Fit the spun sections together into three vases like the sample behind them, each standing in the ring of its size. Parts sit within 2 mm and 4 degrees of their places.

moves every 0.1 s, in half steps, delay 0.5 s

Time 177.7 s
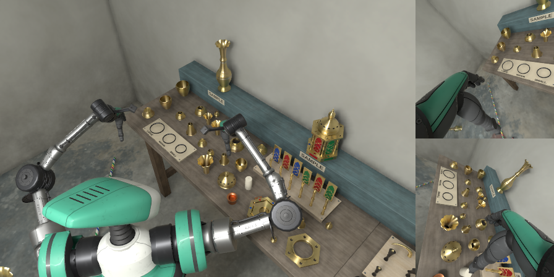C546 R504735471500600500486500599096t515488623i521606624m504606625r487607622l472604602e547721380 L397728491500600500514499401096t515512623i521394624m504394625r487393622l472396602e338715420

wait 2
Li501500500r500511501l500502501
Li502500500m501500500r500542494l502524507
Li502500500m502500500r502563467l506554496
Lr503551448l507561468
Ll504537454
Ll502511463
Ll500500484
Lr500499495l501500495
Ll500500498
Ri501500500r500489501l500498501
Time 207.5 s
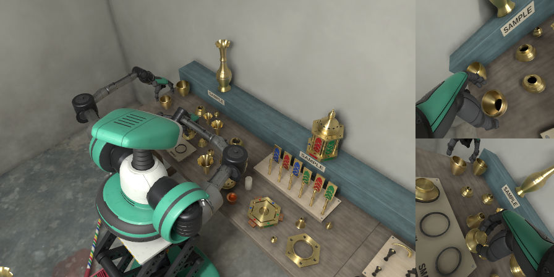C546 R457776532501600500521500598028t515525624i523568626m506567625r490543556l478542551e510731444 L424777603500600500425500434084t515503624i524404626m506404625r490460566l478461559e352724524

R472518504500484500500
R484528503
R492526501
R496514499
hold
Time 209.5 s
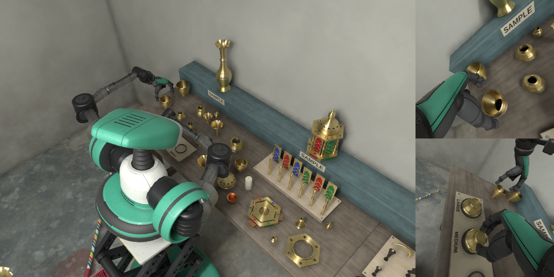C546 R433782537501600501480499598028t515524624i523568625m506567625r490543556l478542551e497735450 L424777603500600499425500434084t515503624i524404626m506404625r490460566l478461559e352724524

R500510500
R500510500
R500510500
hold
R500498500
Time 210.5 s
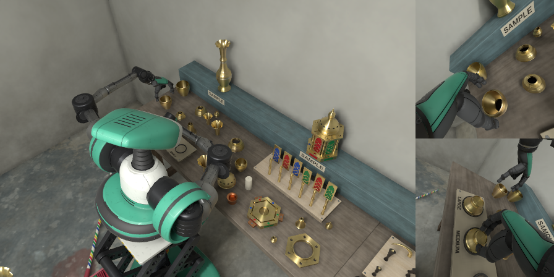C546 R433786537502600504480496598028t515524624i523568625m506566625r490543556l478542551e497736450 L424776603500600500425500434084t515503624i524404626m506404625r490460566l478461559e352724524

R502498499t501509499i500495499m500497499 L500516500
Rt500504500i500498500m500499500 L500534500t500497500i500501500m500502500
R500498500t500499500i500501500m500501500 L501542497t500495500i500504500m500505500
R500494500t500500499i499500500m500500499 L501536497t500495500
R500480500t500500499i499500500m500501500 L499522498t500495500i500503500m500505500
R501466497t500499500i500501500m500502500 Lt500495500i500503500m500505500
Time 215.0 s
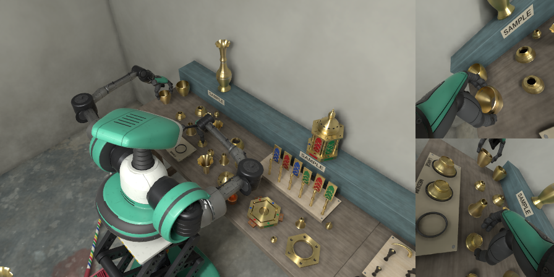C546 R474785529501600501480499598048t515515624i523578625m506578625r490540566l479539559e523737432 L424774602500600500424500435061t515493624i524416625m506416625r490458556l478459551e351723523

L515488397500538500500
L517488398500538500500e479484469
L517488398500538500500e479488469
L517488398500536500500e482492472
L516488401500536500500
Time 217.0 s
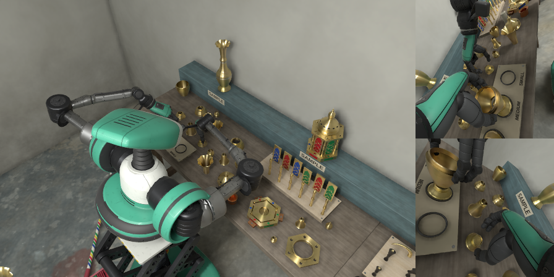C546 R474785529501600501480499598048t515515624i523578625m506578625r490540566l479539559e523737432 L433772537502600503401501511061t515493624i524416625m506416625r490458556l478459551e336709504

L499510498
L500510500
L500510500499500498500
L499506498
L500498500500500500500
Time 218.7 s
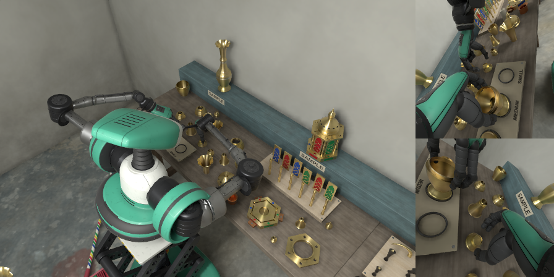C546 R474785529501600501480499598048t515515624i523578625m506578625r490540566l479539559e523738432 L433776538502600502401502511061t515493624i524416625m506416625r490457556l478459551e336709505

R500500500t500505500i500495500m500495500 L501448502t500507500i500491500m500492500r500500503l500501501
Rt500505500i500495500m500495500 L501450508500498500500t500512500i500488500m500487500r500501503l501502505
Rt500506500i500495500m500495500 L502466518500490500500t500511500m500487500r500501507l500501504
Rt500501500i500495500m500499500 L504486528498480501500l500501503
Rt500503499i500499500m500498499 L505498543498470501500i500496500r500500503l501500505
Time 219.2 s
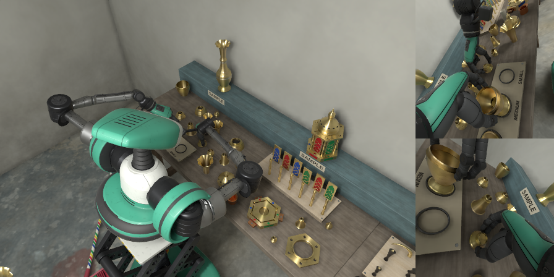C546 R474791529500600501480499598037t515520625i523573625m506572625r490540566l479539559e523740431 L433774538502600502401502511067t515496624i524414625m506414625r490458556l478459551e336709505

Rt500508498i500498499m500496498 L506502553499466498500r500500502
Rt501511497i500498499m500496498r500501498l500500498 L507502557499464498500r500500502l501500503
Rr500500497 L507502557500462500500r500500502
Rt501509498m500495498l501500497 L507504557500462500500r500500502
Ri499497499r500500497 L507504557502464499500
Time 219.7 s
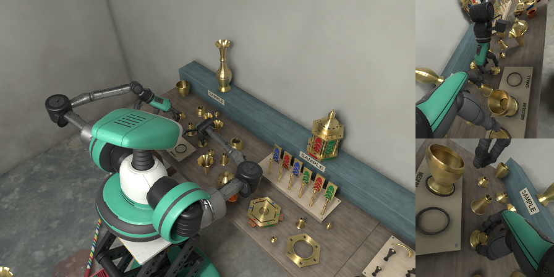C546 R474791529500600501480499598027t515524625i523566626m506567626r490540566l479539559e523740431 L434765541502600502400502504094t515509624i524401625m506399625r490459562l478460555e336708504

R500498500l500501498 L505502557502464499500
L505502557500462500500
R500496500 L507504557500462500500
R500496500 L507504557500462500500
R500496500 L505504557500462500500
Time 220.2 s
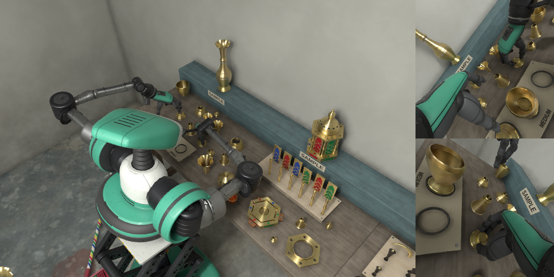C546 R474791529501600501480499598026t515526624i524566625m506568625r490540563l479539557e523740431 L436765556501600501404502471096t515509624i524397625m506398625r490459565l479461559e339709509

R500494500 L506502559500462500500
R500492500 L507502557500462500500
R500488500t500507499i500497500m500495499r500501499l501500499 L507504557500464500500
R500486500t500508498i500496499r500501498l500501498 L507502557502464499500
R500482500t500509498i500495499m500494498 L507502557502462499500
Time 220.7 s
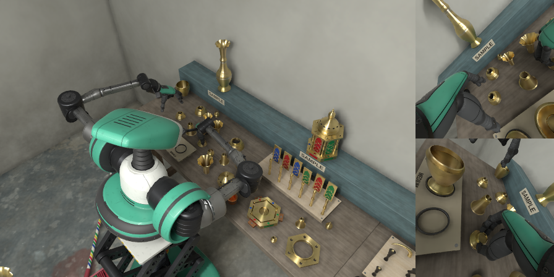C546 R474790529501600501480499598024t516528624i523565625m506567625r490541561l478540555e523740431 L438767571501600501419501441096t515509624i524397625m506398625r490459566l479461559e344713516

R500480500t500511498i499494499m499493498r499501498l500501498 L507502557500462500500
R499478498t501512497r499501498 L507504557500464500500
R499480498498500501500 L507504557501464502500
R500482500t501513496m500492497r500501498l500500499 L507502557501462502500
L507502557500462500500
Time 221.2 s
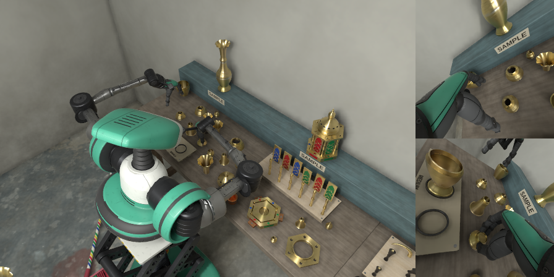C546 R474788529501600501480499598023t516528624i523565625m507566625r490541560l479540554e523739431 L440768586501600501444501417096t515509624i524397625m506398625r490459566l479461559e352723523

R500496500 L506502559500464500500
L505502557500464500500
L507502557500464500500
L507504557503462501500
L508504559503462501500
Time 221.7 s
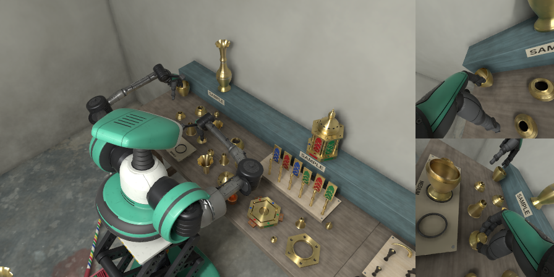C546 R474783529500600500480500598021t515529624i523565625m506565625r490542557l478541552e523737432 L442769601500600500475500403096t515509624i524397625m506398625r490459566l479461559e366734531

L508502559501464502500
L509502554500466500500
Rt501512497i500494498l500501499 L506504542502470499500
L504508530503476501500
L501514521
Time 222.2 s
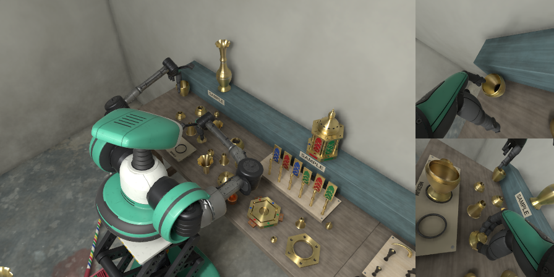C546 R474783529500600500480500598021t515529624i523565625m506565625r490543556l478541552e523737432 L444770617501600500509499400096t515509624i524397625m506398625r490459566l479461559e385739535

L500520513501496502500
hold
L501504502
hold
hold
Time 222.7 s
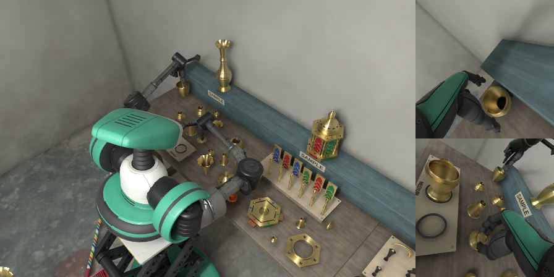C546 R474783529500600500480500598021t515528624i524564625m506565625r490543556l478542551e523737432 L446772630501600499539499408096t515509624i524397625m506398625r490459566l479461559e409733536

R495486498
R485474495502498499500
R462474484504492499500e501484504
R440486475503484497500
R422492466503480497500
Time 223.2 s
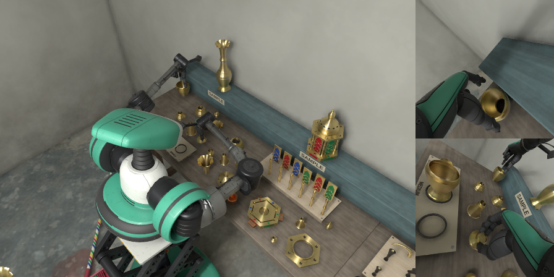C546 R474783529500600500480500598021t515528624i524564625m506565625r490543556l478542551e523737432 L446774631500600500539500408096t515509624i524397625m506398625r490459566l479461559e411733535

R413494463505480496500
R420502465505480496500
R434510470503484497500
R457522481502490499500
R480528492e492508503
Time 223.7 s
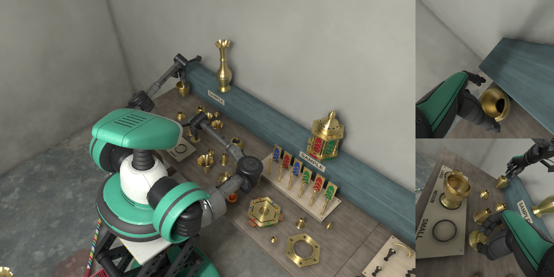C546 R465778525502600503473498596021t515528624i524564625m506565625r490543556l478542551e523735433 L446774631500600500539500408096t515509624i524397625m506398625r490459566l479461559e411733535

R493520498
R500506500
L499500498
hold
R499500498
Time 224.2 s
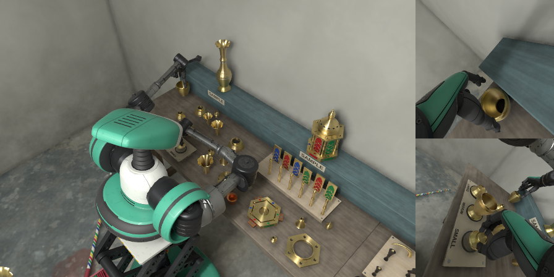C546 R448781519504600506460496592021t515528624i524564625m506565625r490543556l478542551e520737436 L446774631500600500539500408096t515509624i524397625m506398625r490459566l479461559e411733535

R499504498501500497500
R499508498505500496500
R499510498505500496500
R499512498
R500510500
R500510500
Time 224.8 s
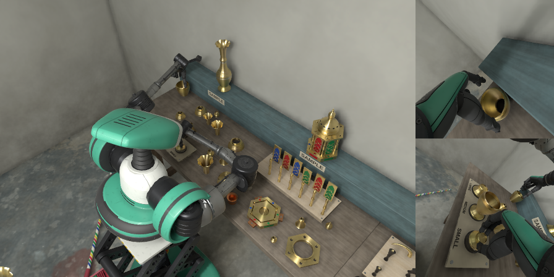C546 R448783519504600506460496592021t515528624i524564625m506565625r490543556l478542551e519737436 L446774631500600500539500408096t515509624i524397625m506398625r490459566l479461559e411733535

R500510500t502512497i498494498
R500510500
R499508498
R500498500
hold
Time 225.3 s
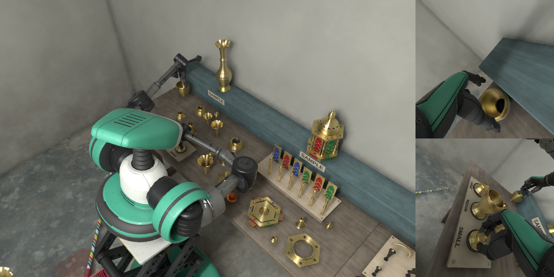C546 R448786519506599509460494591021t515528624i524564625m506565625r490543556l478542551e519739435 L446774631500600500539500408096t515509624i524397625m506398625r490459566l479461559e411733535

hold
R499500498
hold
hold
Rt500509498i500496499m500496499 L500518500
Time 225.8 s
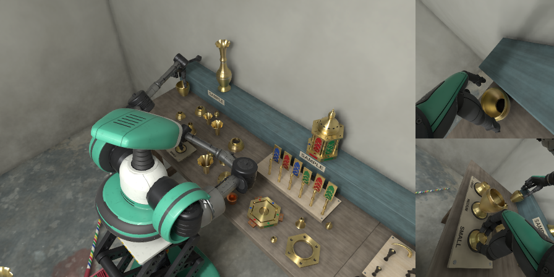C546 R448787519506599509460494591021t516528624i523564625m506565625r490543556l478542551e519739435 L446774631500600500539500408096t515509624i524397625m506398625r490459566l479461559e411733535

R500498500t500502500i500499500m500499500 L499536498t500496500i500501500m500503500
Rt500499500i500501500m500501500 L499542498t500494500i500503500m500505500
R500494500t500499500i500501500m500502500 L500534500t500494500i500503500
R499482498t500498500i500502500m500502500 L502520499t500494500i500504500m500505500
R501466497t500498500i500503500m500503500 Lt500494500i500504500m500505500
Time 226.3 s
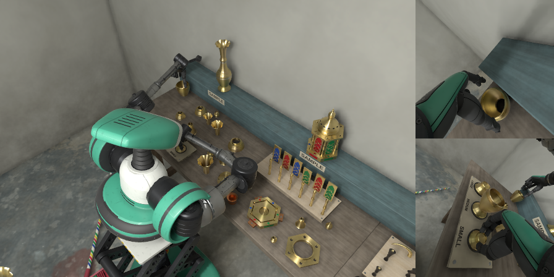C546 R448787519506599509460494591021t516528624i523564625m506565625r490543556l478542551e519739435 L446774631500600500539500408096t515509624i524397625m506398625r490459566l479461559e411733535

R508454497500502500500t500494500i500507500m500507500r500499502l500499501 L499498498t499494500i500504500m501505500
R518452496500504500500t500490500i500511500m500511500r500498504l501498505 Lt500499500i500504500m501505500
R542464487498510501500r500499503l500499503 Li500504500m500505500
R569480480497516503500i500506500r500499506l501498505 L500500500i500504500m499500500
R588486473497520503500l500500503e550490449 Li500504500m500499500
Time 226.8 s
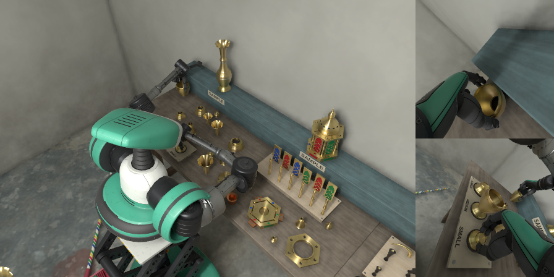C546 R448785519506599509460494591025t516526625i523566625m506567625r490543556l478542551e519739435 L446783631500600500540500408085t516502624i524402626m506403625r490459566l479461559e411736535

R596488470497522503500r500499505e551488442 Li500499500m500498500
R600486471497524503500r500500502l500500502 Lt500493501i500501500m500503500r500500499
R600486471497524503500r500500502 Lt500488501i499504500m500506500r500500497l500500498
R600486471497524503500r500500501 L498496501t500484501i499507501m500508500
R600488471497524503500l501500501 L498494501r500500497l501500497
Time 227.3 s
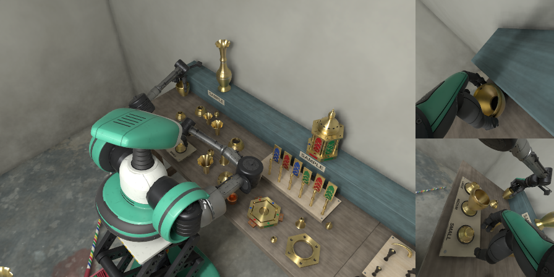C546 R459776515505600507468495595047t515516625i523578625m506578625r490541562l478540556e527734428 L446783631500600500540500408077t515501624i524408626m506409625r490459566l479461559e411736535

R598488472496522501500 L500490500r500500497
R598488470494522502500l501499501e523486439 L500488500t500487500i500507500m500508499l501499498
R592486472497522503500e520484442 L499486498r500500497l500500498
R584488474497520503500 L499484498
R561496481496514501500 L499482498r500499497l500500498
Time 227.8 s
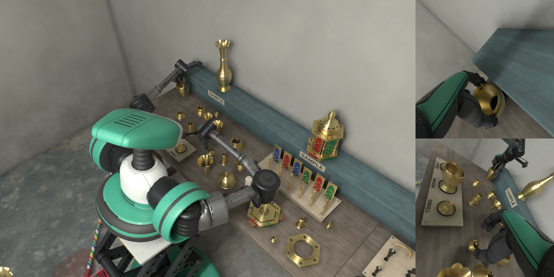C546 R482773507503600505487496599048t516515625i523578625m506578625r490540566l478540558e536733414 L446783631500600500539500408074t515498625i524408625m506409625r490460564l479461558e411737535

R538498489498508501500 L500474500
R517500494500504500500 L500474500
L500474500r500499498l500499498
L499478498
L499484498
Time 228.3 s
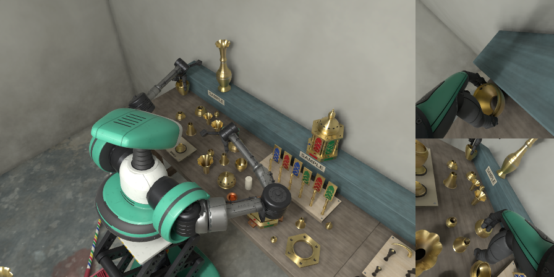C546 R509770499500600501509499600048t516515625i523578625m506578625r490540566l479539560e542731396 L446780631500600500539500408074t515498624i524409626m506410625r490460560l479461554e411735535

L500490500r499499499l500499499
hold
hold
L499498498
hold
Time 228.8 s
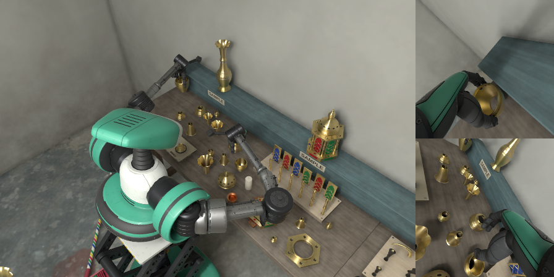C546 R512770498500600501511499599048t516515625i523578625m506578625r490540566l479539560e542731395 L446775631500600500539500408074t515498624i524409626m506410625r490458557l479459552e411734535

hold
L498486494
L496474489500502500500
L489474476500510500500
L485482463500520500500
L476488445499530498500
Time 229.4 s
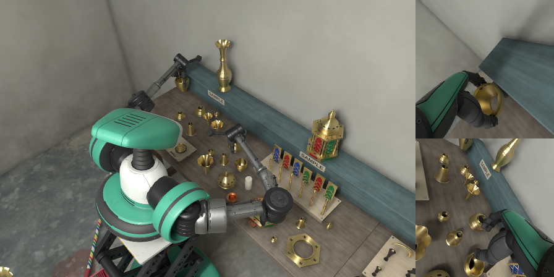C546 R512770498500600501511499599048t516515625i523578625m506578625r490540566l479539560e542731395 L446774631500600500539500408074t515498624i524409626m506410625r490457556l478458551e411733535

L471490430499534498500e375516487
L466490421498538501500
L468490420498538501500
L470488421497538499500
L470488421497538499500
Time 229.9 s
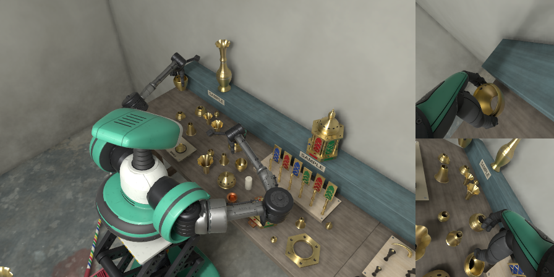C546 R512770498500600501511499599048t516515625i523578625m506578625r490540566l479539560e542731395 L444770626500600500533500405074t515498624i524409626m506410625r490457556l478458551e400737536

L469488420498538501500
L469490420498538501500
L469490420496540499500
L468490422496538499500
L468488422497538499500e445410435
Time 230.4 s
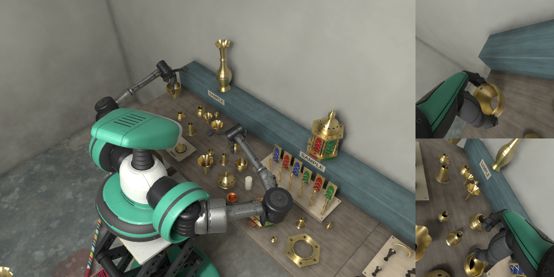C546 R512770498500600501511499599048t516515625i523578625m506578625r490540566l479539560e542731395 L436768607500600500500500400074t515498624i524409626m506410625r490457556l478458551e369736532

L468488422497538499500e451420428
L468488422497538499500e459434427
L468490422498538501500e466448427
L470490426500536500500
L471492430499534498500
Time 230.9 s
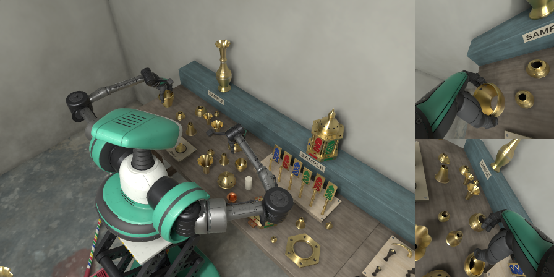C546 R512770498500600501511499599048t516515625i523578625m506578625r490540566l479539560e542731395 L428766587499600500466499406074t515498624i524409626m506410625r490457556l478458551e347716519

L479496446497528499500
L485506465497520499500
L491518482498512501500
L494526489
L498518494
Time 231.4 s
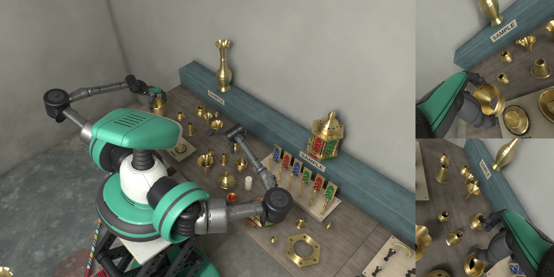C546 R512770498500600501511499599048t516515625i523578625m506578625r490540566l479539560e542731395 L419764567498600500437499423074t515498624i524409626m506410625r490457556l478458551e336699501

L499506496
Lt501486500i499506500
hold
R500500500
L500502500
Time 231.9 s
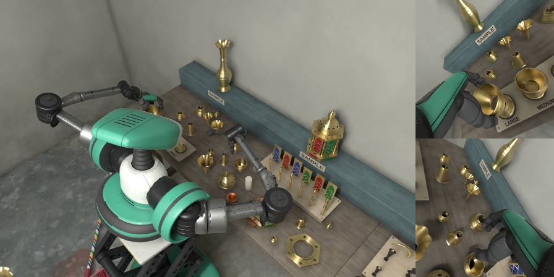C546 R512770498500600501511499599048t516515625i523578625m506578625r490540566l479539560e542731395 L415767558498600499425498434074t515498624i524409626m506410625r490457556l478458551e333697493

L500506500502500499500
L500510500
L499510498
L499510498
L500510500
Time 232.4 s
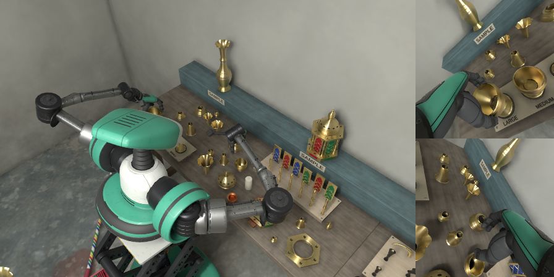C546 R512770498500600501511499599048t516515625i523578625m506578625r490540566l479539560e542731395 L415769557498600499425498433073t516498624i524409625m506410625r490457556l478458551e333697493

L500510500
L499510498
L501508497
L502504499
L500498500
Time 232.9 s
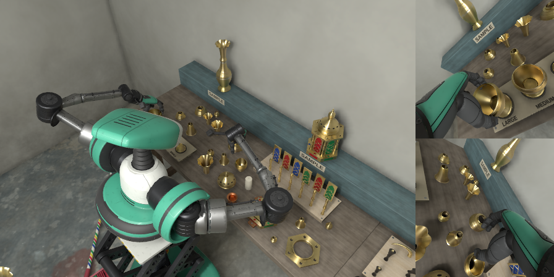C546 R512770498500600501511499599048t516515625i523578625m506578625r490540566l479539560e542731395 L415771558499600500425499434073t516498624i524409625m506410625r490457556l478458551e333697494

hold
L500498500
hold
hold
hold
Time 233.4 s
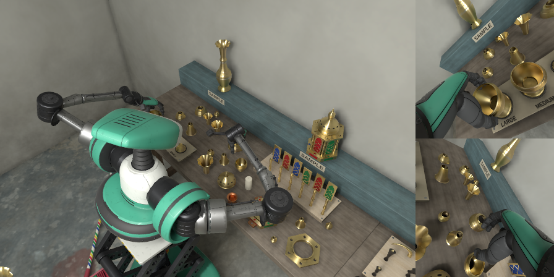C546 R512770498500600501511499599048t516515625i523578625m506578625r490540566l479539560e542731395 L415773557499600500425499433073t516498624i524409625m506410625r490457556l478458551e334697494

hold
L501500502t499490501i499505501m500505500
L501498502t500497500i500502500m500502500
Lt500501500i500499500m500499500
Lt500501500
L500494500t500501500i500498500m500498500
L500480500t500501500i500497500m500497500
L500462500t500505500i500494500m500494500r500501501l500501501
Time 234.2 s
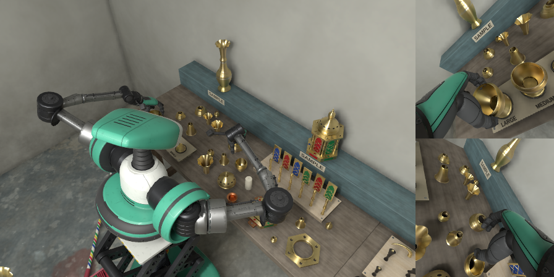C546 R512770498500600501511499599048t516515625i523578625m506578625r490540566l479539560e542731395 L415773558499600500425499433074t516498624i524409625m506410625r490457556l478458551e334697494

L502450499t500509499i500493500m500490500r501503503
L507446502500502500500t500508500r500502506l501502505
L522462509500508500500t500504500i500497500l501501504
L542484517499516498500i500498500r500500503l501502504
L566500530499526498500r500500502l500500504
L583506536500534500500r500500502l500500504
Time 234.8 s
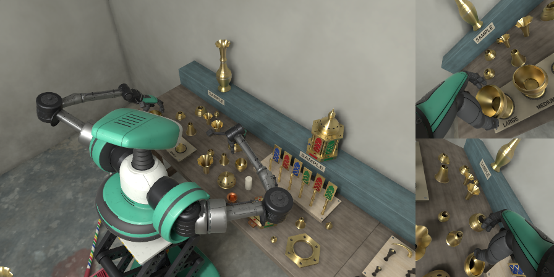C546 R512770498500600501511499599048t516515625i523578625m506578625r490540566l479539560e542731395 L415769558499600500425499433082t516502624i524404625m506406625r490458556l478459551e333697493

L592508539500536500500r500500502l500500502
L595506541501536497500t499499500r500500502l501500501
L595504541501536497500r500500502
L594506539501536497500
L594506539501536497500
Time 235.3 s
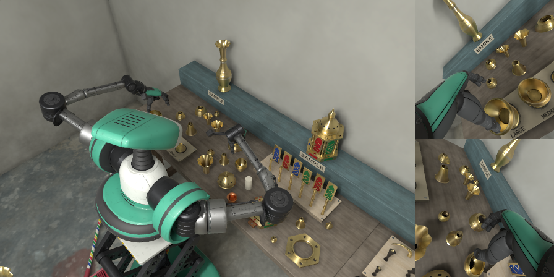C546 R512770498501600501511499599048t516515625i523578625m506578625r490540566l479539560e542731395 L424761561499600500418499442096t516510624i524398625m506398625r490460562l479461557e335702501

L589506536502534499500
L569510527502528499500
L546516516502520499500
L524526508
L512530504e510504503
